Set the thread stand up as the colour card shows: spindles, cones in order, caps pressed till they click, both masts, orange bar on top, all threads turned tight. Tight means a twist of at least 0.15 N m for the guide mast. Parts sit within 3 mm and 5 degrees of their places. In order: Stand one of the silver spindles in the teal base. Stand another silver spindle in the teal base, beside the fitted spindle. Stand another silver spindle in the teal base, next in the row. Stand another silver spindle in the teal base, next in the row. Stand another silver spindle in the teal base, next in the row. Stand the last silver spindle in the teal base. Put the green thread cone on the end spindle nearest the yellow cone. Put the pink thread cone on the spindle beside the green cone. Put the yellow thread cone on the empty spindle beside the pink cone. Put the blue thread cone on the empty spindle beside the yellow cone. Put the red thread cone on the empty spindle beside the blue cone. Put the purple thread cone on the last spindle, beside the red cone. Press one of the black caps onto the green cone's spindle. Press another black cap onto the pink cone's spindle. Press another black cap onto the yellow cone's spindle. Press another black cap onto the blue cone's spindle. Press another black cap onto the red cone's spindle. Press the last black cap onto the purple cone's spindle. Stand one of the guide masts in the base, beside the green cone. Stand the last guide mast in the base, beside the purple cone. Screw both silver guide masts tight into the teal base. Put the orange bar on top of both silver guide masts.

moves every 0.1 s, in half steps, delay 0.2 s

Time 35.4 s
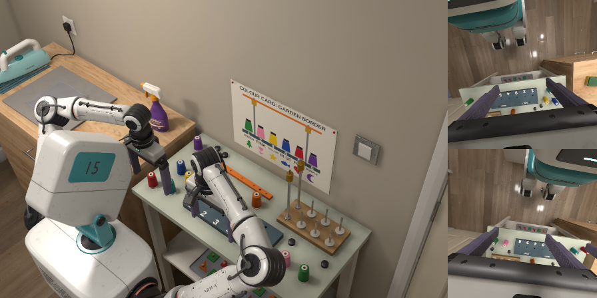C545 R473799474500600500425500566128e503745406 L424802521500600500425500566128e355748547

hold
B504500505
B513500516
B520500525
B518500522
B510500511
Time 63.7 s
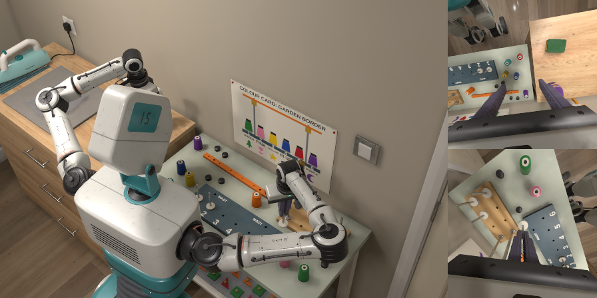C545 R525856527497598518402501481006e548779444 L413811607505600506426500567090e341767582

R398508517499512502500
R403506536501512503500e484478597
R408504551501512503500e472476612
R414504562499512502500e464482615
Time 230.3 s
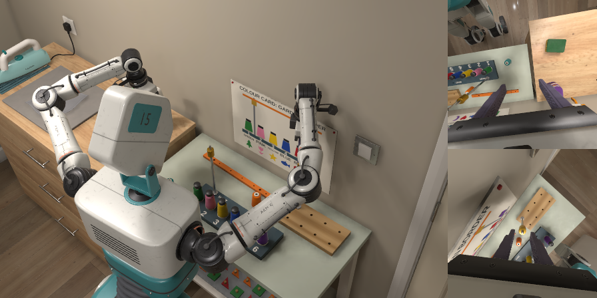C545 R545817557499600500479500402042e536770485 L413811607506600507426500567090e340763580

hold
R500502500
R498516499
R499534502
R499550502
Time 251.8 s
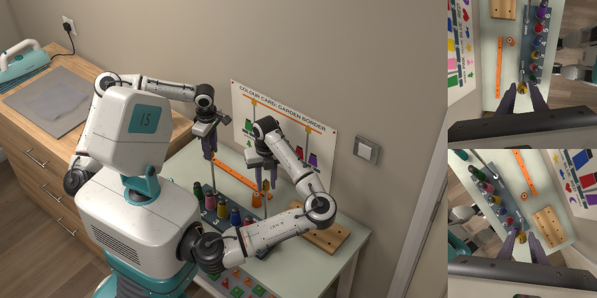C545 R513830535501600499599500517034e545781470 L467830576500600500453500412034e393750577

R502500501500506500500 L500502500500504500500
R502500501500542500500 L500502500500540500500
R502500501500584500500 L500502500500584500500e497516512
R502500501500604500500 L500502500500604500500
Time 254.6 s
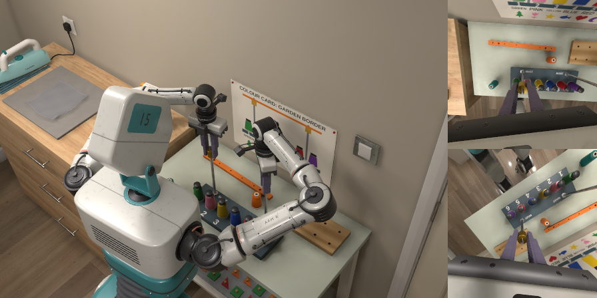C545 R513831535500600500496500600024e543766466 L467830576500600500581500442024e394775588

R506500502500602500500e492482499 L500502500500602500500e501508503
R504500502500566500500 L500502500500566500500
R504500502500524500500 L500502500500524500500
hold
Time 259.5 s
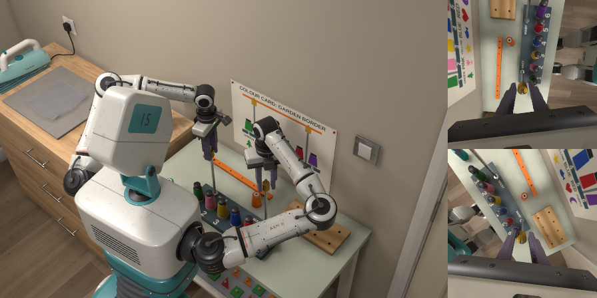C545 R514831535500600500598500517034e546782470 L467831576500600500453500412034e393751578

hold
hold
hold
hold
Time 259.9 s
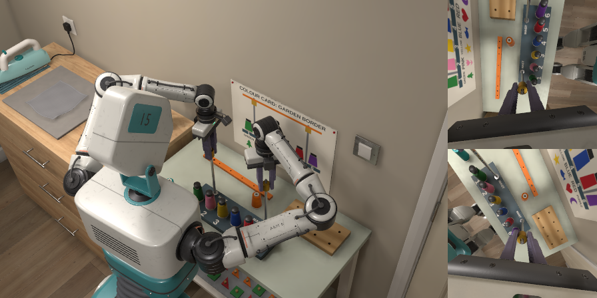C545 R513831535500600500598500518024e546782470 L467831576500600500452500412024e393751578

R503500499500514500500 L500500500500512500500
R503500499500556500500e499490497 L500500500500554500500
R502500501498592499500 L500500500500592500500e495516511
R502500501498606499500 L500500500501604498500
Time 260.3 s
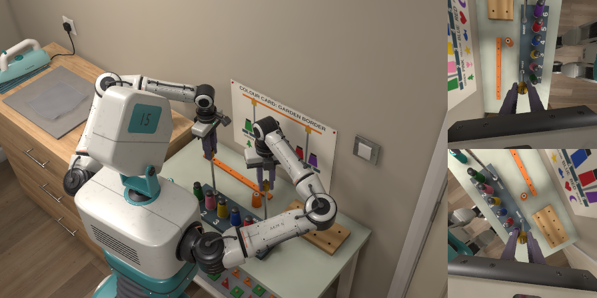C545 R513831535500600500600500508024e546782470 L467831576500600500444500417024e393751578

R502500501500608500500 L500500500501606498500
R500500500500608500500e500486496 L500500500501608498500e498522514
R500500500500608500500 L500500500501608498500
R500500500500608500500 L502500501501608498500
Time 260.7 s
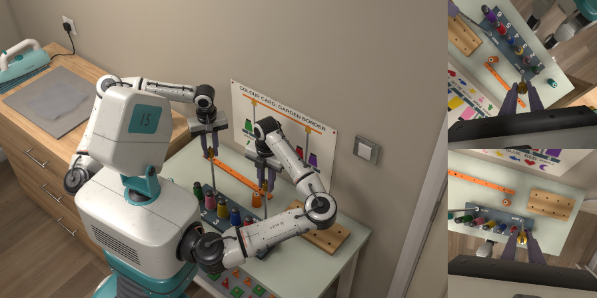C545 R514831535500600500575500434024e546780469 L467831576500600500402500482024e392756581

R499500502500608500500e498488499 L502500501501608498500e498520510
R499500502500606500500 L502500501501606498500
R499500502500606500500 L502500501501606498500
R498500504500608500500e496486498 L502500501501608498500e499516508
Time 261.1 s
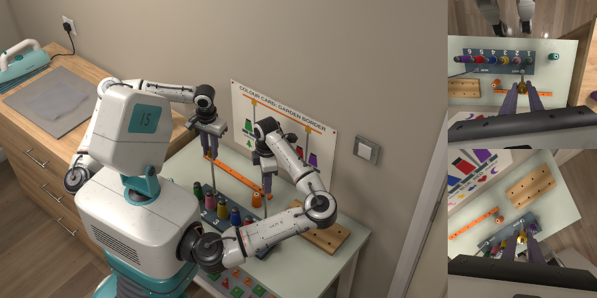C545 R514831535500600500502500400024e545777468 L467831576500600500420500560024e392761584

R498500504500608500500 L502500501501608498500
R498500504500608500500 L502500501499608497500
R500500506500608500500e496484498 L503500499498608499500e500514504
R500500506500608500500 L501500498498606499500
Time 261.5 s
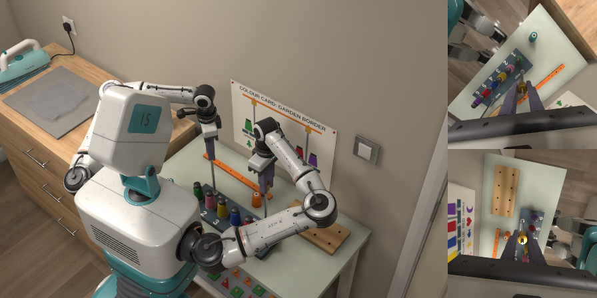C545 R514831535500600500428500430024e545775468 L467831576500600500490500600024e392765586

R500500506500608500500 L501500498498606499500
R501500507500606500500e496486498 L501500498498608499500e500516506
R501500507500606500500 L501500498498608499500
R501500507500608500500 L501500498498608499500
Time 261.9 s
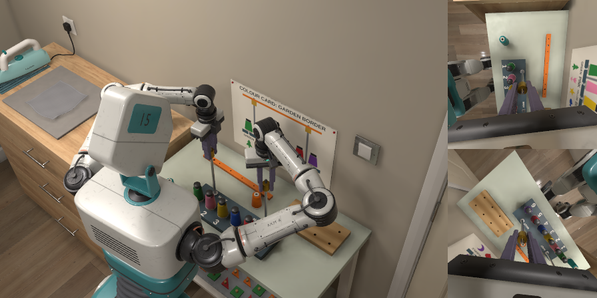C545 R513831535500600500400500505024e544772467 L467831576500600500566500575024e393769587

R504500506500608500500e494484498 L501500498500608500500e501512503
R504500506501608498500 L501500498500608500500
R504500506501608498500 L501500498500608500500e501510503
R504500506501608498500 L501500498500608500500
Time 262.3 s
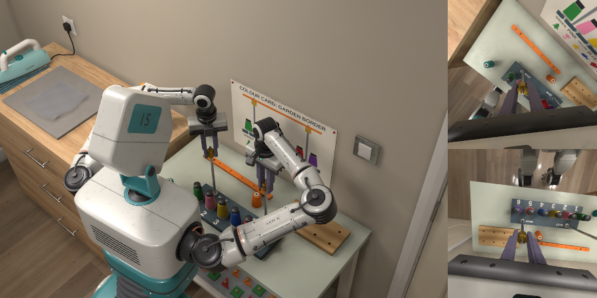C545 R513831535500600500435500576024e543769466 L467831576500600500600500503024e393772588

R505500504501608498500e494482500 L501500498500608500500
R505500504501608498500 L501500498500606500500
R506500502501608498500 L498500499500606500500e499508502
R506500502501608498500e492480499 L500500500500608500500
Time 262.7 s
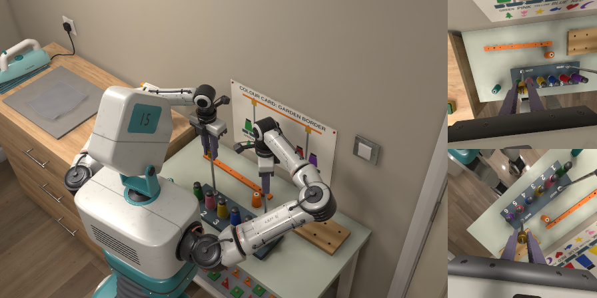C545 R513831535500600500512500599024e542765466 L467831576500600500570500428024e394775588

R506500502501594498500 L500500500500594500500
R506500502499552497500 L500500500500554500500
R504500502499516497500
hold
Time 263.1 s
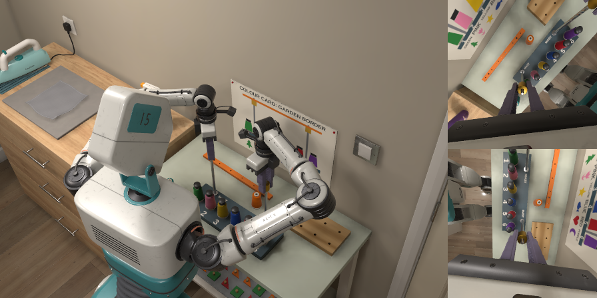C545 R513831535500600500575500566024e541762466 L467831576500600500505500400024e394777589

hold
R500500500500500500500
hold
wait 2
R500500500500498500510 L500500500500500500510
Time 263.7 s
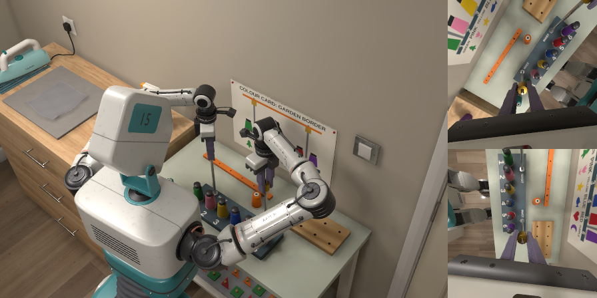C545 R513831535500600500577500564024e541762466 L467831576500600500502500400024e394778589

hold
R500500500500500500500
hold
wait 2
R502500501500492500500 L500500500500492500500
